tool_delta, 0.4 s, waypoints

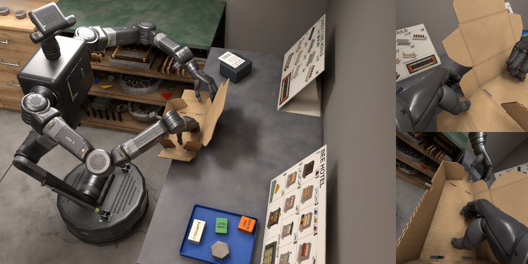R -77 1234 1071, 1 100 1, 45 -1 89, 64, tips 15 6 124, 21 84 125, 4 85 125, -12 87 122, -28 88 109. L 12 1210 1270, 6 88 -48, -90 25 36, 41, tips 15 -19 124, 21 -76 126, 4 -74 125, -12 -75 122, -27 -77 109. Base. Camera 1250, -1 75 66, 100 2 0

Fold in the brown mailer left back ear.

R501499511499501500498t500503501i500502500m500500500r500500500l500500500 L545526510499475504492t501492499i500505499m500502500r500506500l500506500 B500500500
